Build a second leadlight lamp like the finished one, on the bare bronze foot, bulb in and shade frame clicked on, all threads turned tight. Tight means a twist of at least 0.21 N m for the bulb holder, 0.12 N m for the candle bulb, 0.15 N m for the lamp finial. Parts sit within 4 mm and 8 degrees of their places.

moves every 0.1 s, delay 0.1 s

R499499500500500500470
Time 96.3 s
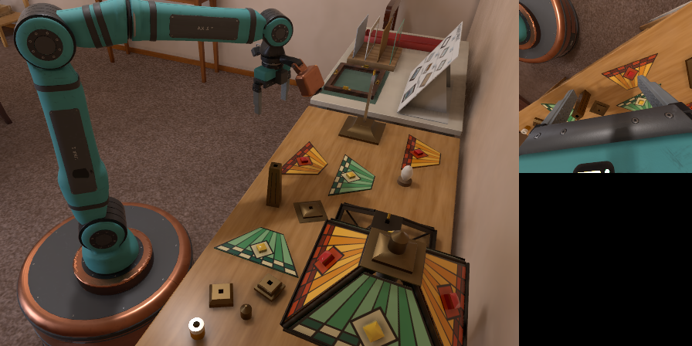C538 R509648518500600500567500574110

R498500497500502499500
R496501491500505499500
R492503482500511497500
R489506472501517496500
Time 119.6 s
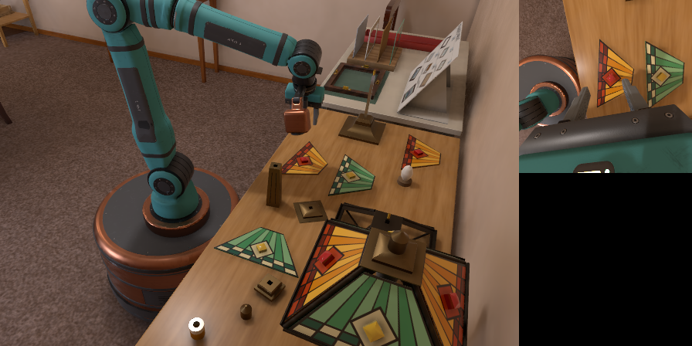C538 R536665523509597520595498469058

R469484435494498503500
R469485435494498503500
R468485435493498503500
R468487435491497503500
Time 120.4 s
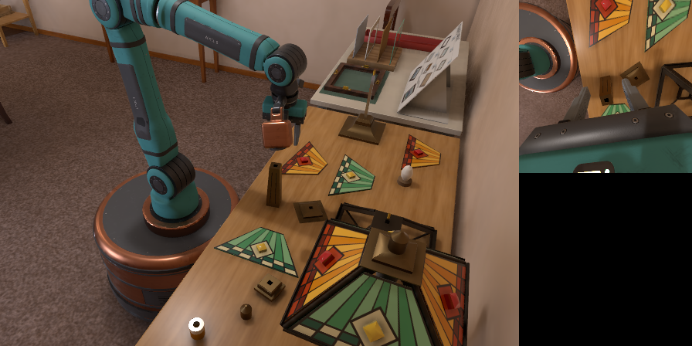C538 R517657480503600506597499475058

R488526478
R495521492
hold
hold
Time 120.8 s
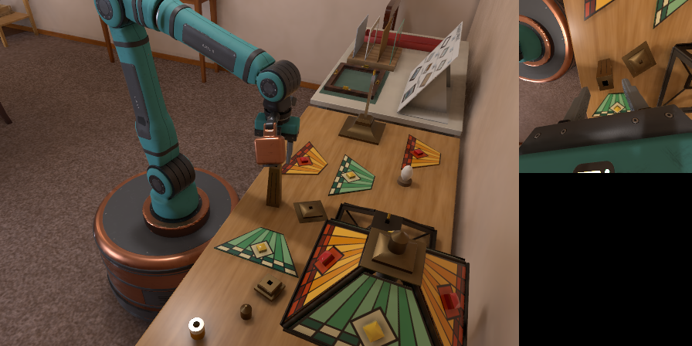C538 R512665470500600501597500476058

hold
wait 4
R500500501
hold
hold
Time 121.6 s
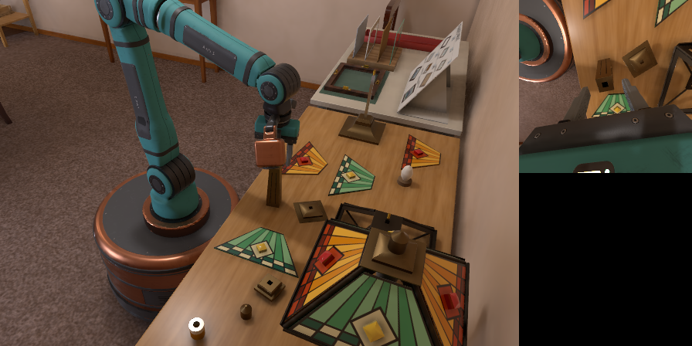C538 R512666470500600500597500476058

hold
R500505501
R499510501
R499517501
R499519501500501501500
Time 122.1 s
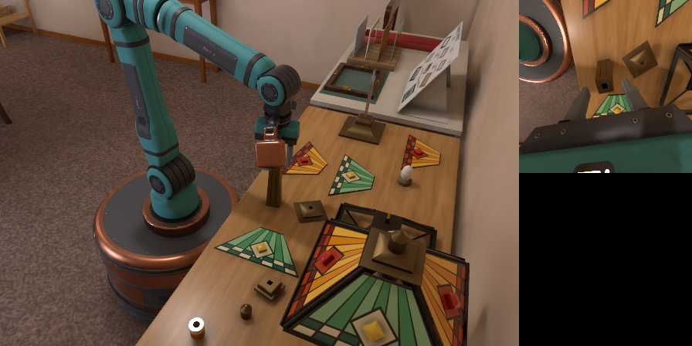C538 R512667470500600500597500476058

R499518500
R499515500
R499510501
hold
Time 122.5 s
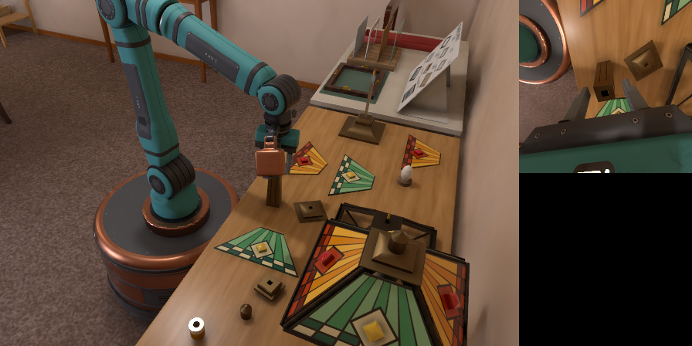C538 R512674470499600500597501476058

hold
R499499500500500500460
R499499500500500500460
R499499500500500500460
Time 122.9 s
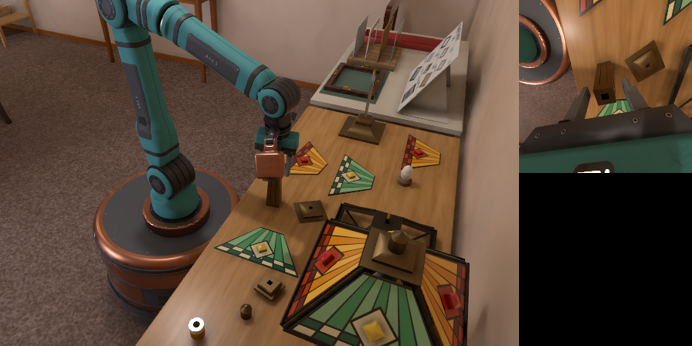C538 R512675471499600500597501475057

R499499500500500499465
hold
hold
R500499501
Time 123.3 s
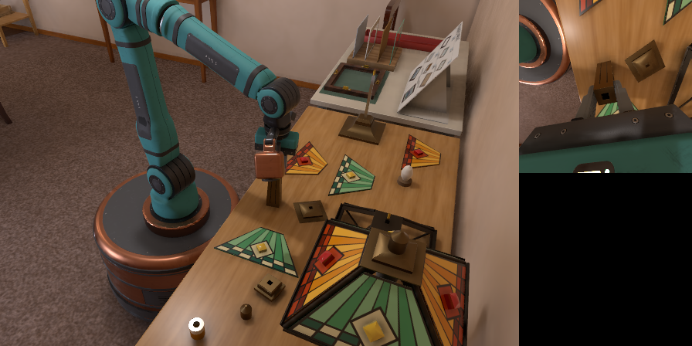C538 R512675470500600500597500475031

hold
hold
R500489501
R502478503500499500500
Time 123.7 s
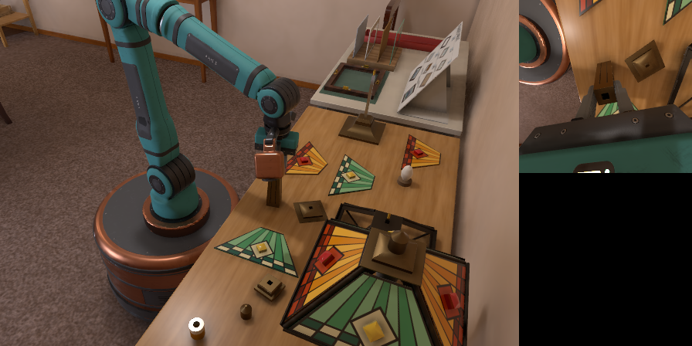C538 R512675471500600500597500475031

R510465513500495500500
R520456525500490500500
R530455536500485500500
R536456542500482500500
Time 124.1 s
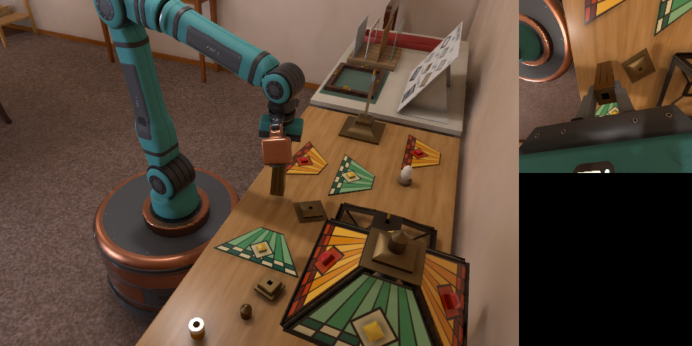C538 R516665475499600500598500482031

R539458545500480500500
R540459547500478500500
R540459547500478499500
R540460547501478499500
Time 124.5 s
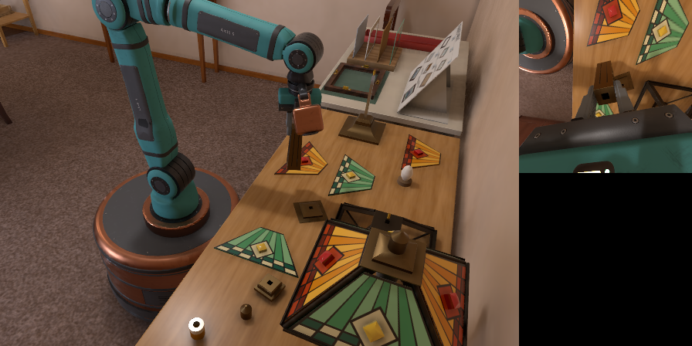C538 R528652489499600499600501504031

R540460547501480500500
R540460547501481500500
R541460547500482500500
R540460547500483499500
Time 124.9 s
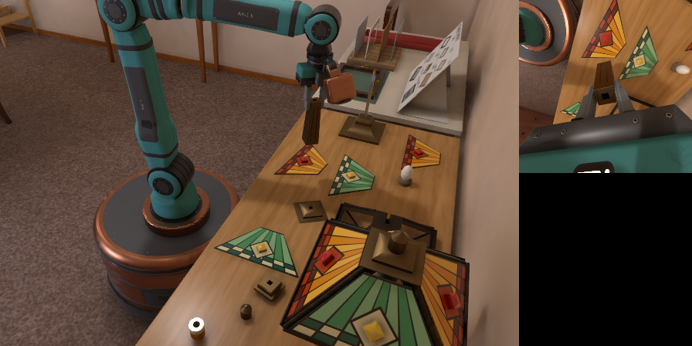C538 R541639505499600500596501527031

R541460547500483499500
R541460547501484500500
R541461547501483500500
R542462547501483500500
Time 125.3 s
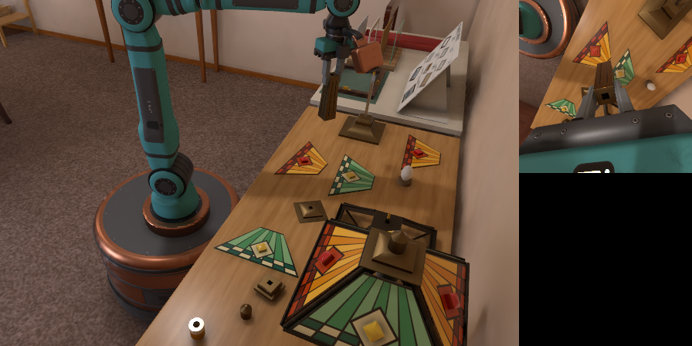C538 R554627520499600499590501544031

R542464548500483500500
R542466549500482500500
R543470550500482500500
R544473550501480499500
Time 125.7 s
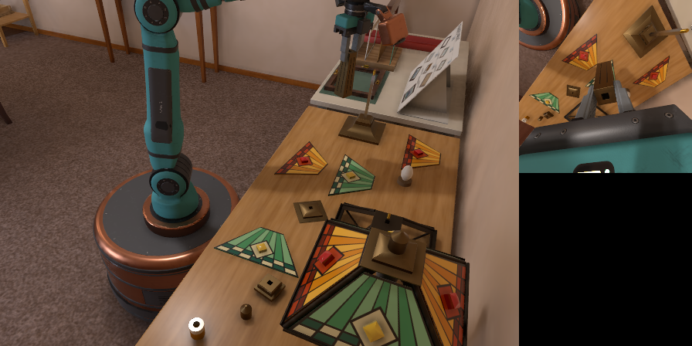C538 R566617534499600499581501559031

R545477551501479499500
R545481552501478500500
R546486553501478500500
R546490553500479500500
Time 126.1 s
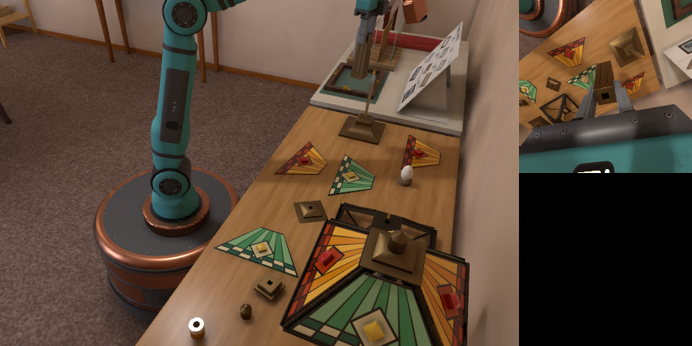C538 R583609553499600499563501578031

R545493551500481500500
R540497547500483500500
R529505535501488500500
R516513520501493500500
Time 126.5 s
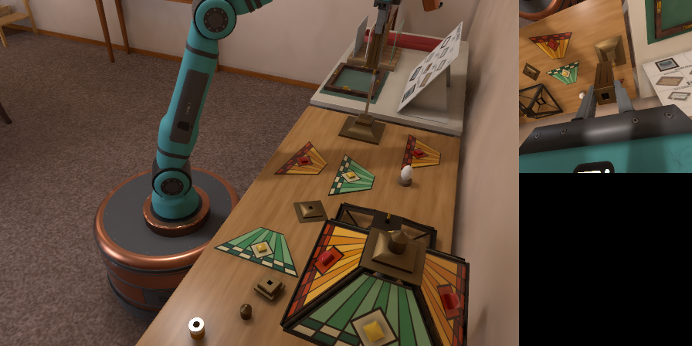C538 R597607569499600499544501590031

R505512508
R500506502
hold
hold
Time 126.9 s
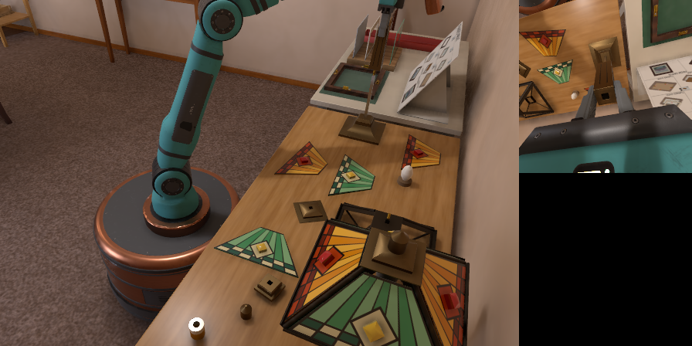C538 R600611573499600500541500591031

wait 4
R497497499
hold
hold
hold
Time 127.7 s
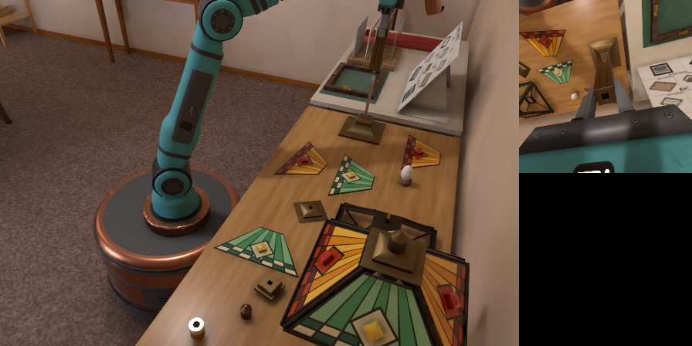C538 R600612573499600500541501591031

hold
R498501500500499499500
R497505500
R497509500
R497511500500500499500
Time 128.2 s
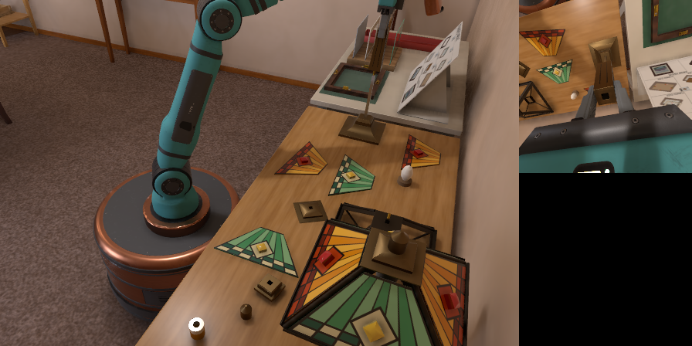C538 R600613573500600500540500592031

R498513500
R498513500
R498513500
R499514500
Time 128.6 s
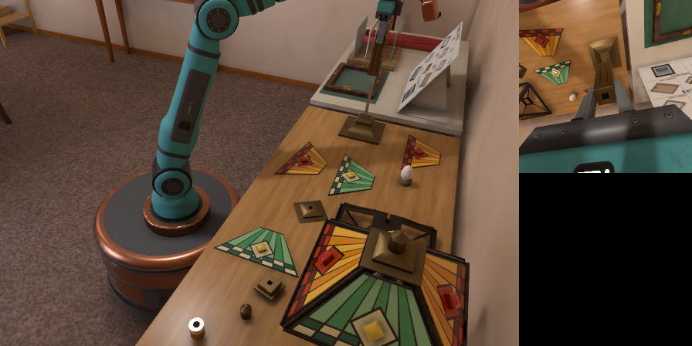C538 R599617573500600500540500592031

R499520500
R499529500
R498539499
R498547499
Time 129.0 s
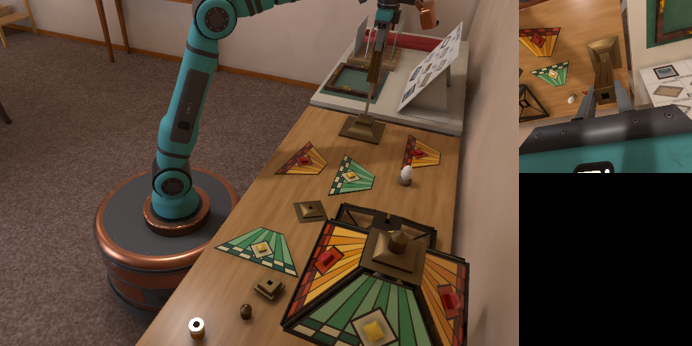C538 R599624573500600500540500592031

R498551499
R499553500
R499552500
R499550500
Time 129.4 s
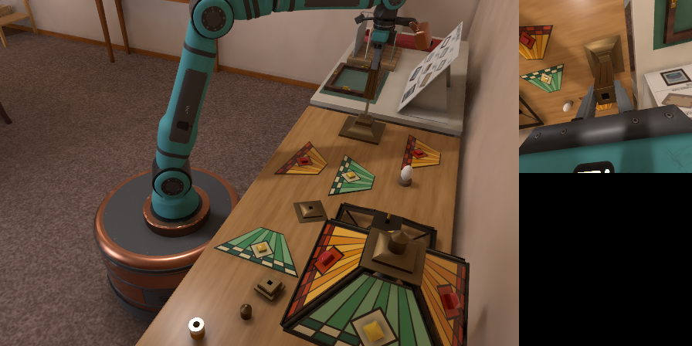C538 R599641572500600500540500592031

R498540500
R499529500
R499517500
R498511500
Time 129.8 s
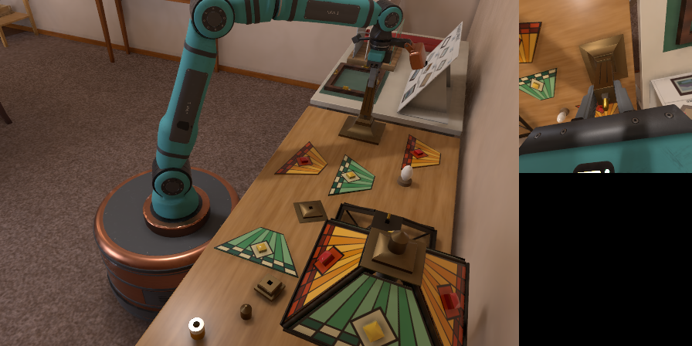C538 R599656573500600500540500592031

hold
hold
R499499500
hold
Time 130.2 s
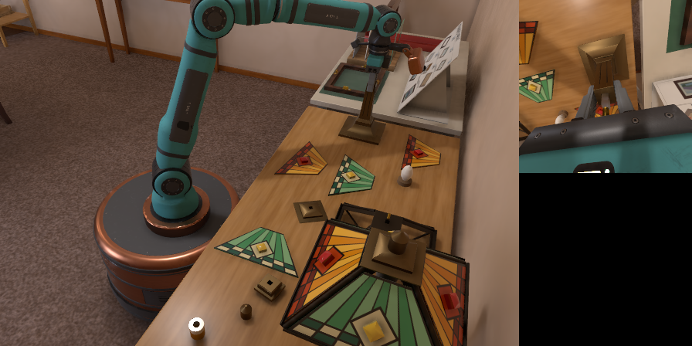C538 R599660573500600500540500592031

hold
R499500500500500500516
hold
hold
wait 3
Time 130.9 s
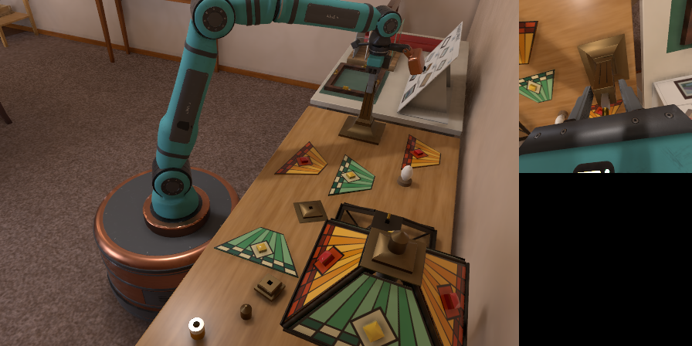C538 R600660573500600500540500592047

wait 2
R498488500
R498475500
R497456497
R494442493500499499531
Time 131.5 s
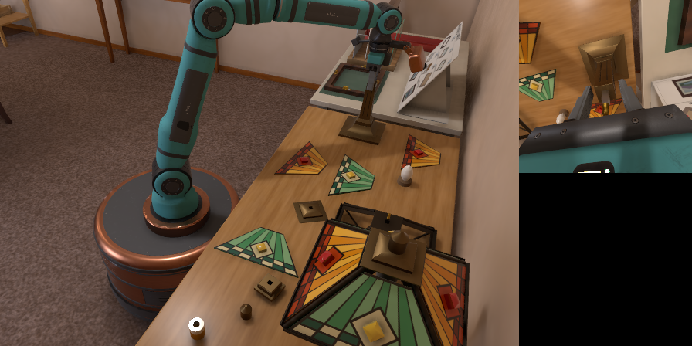C538 R599656573500600500540500592047

R487437482500496500500
R480439471500492500500
R473448460500488500500
R469459453500484500500
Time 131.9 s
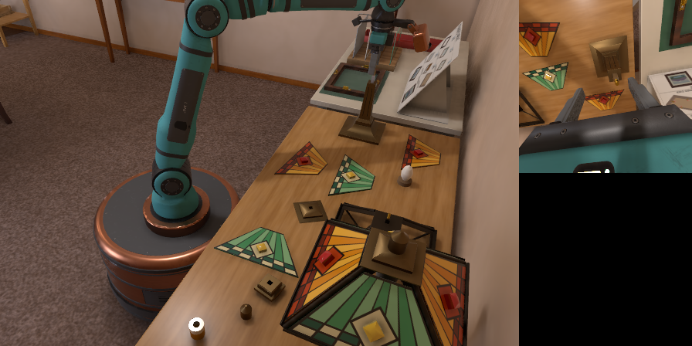C538 R596637566500600500535500594078

R466473445500482500500
R464486440500480500500
R463497437500481500500
R463505436500483500500
